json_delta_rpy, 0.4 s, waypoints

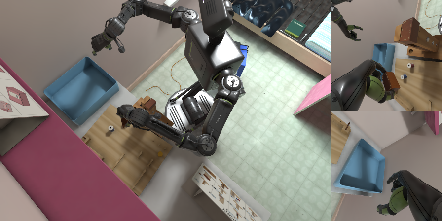R 537 -279 310, 1 -34 -94, 100 3 0, 46, tips 15 5 124, 14 89 126, 7 43 74, -10 40 66, -21 39 60. L 561 129 268, 48 6 -87, 11 99 13, 32, tips 15 -16 124, 15 -81 125, 7 -45 63, -10 -42 56, -22 -42 51. Base. Camera 515 513 1261, -15 -33 -93, -91 41 1

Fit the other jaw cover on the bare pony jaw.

{"right": {"position": {"x": 0.2, "y": 0.1, "z": -0.1}, "thumb": {"thumb_x": -0.1, "thumb_y": -0.5, "thumb_z": 0.0}, "index": {"index_x": 0.0, "index_y": -0.1, "index_z": 0.0}, "middle": {"middle_x": 0.0, "middle_y": 0.0, "middle_z": 0.1}, "ring": {"ring_x": 0.0, "ring_y": 0.1, "ring_z": 0.0}, "little": {"little_x": 0.2, "little_y": -0.1, "little_z": 0.0}}, "left": {"position": {"x": -89.6, "y": -25.9, "z": 51.3}, "rotation": {"roll": -0.9, "pitch": 1.7, "yaw": -25.7}, "grip": 0.17, "thumb": {"thumb_x": 1.0, "thumb_y": -17.5, "thumb_z": -3.0}, "index": {"index_x": 1.9, "index_y": 17.9, "index_z": -3.0}, "middle": {"middle_x": 0.0, "middle_y": 0.0, "middle_z": -0.1}, "ring": {"ring_x": -0.2, "ring_y": -0.2, "ring_z": -0.1}, "little": {"little_x": 0.7, "little_y": 0.8, "little_z": 0.6}}, "base": {"forward": 0.1, "left": -0.1, "turn_left": 0.0}}
